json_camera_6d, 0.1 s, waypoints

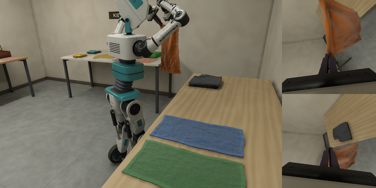R 317 -581 1653, 63 45 63, -53 85 -8, 5. L 187 -645 1830, 63 45 64, -52 85 -8, 4. Base. Camera 1436, -3 -93 -36
{"right": {"position": [0.317, -0.581, 1.653], "rotation": [0.569, 0.276, -0.774, -0.525, 0.847, -0.084], "gripper": 0.005}, "left": {"position": [0.187, -0.645, 1.830], "rotation": [0.577, 0.281, -0.767, -0.525, 0.847, -0.084], "gripper": 0.004}, "base": [0.000, 0.000, 0.000]}

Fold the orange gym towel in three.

{"right": {"position": [0.317, -0.581, 1.653], "rotation": [0.578, 0.280, -0.767, -0.524, 0.847, -0.086], "gripper": 0.000}, "left": {"position": [0.187, -0.645, 1.829], "rotation": [0.571, 0.283, -0.770, -0.524, 0.848, -0.077], "gripper": 0.000}, "base": [0.000, 0.000, -0.110]}
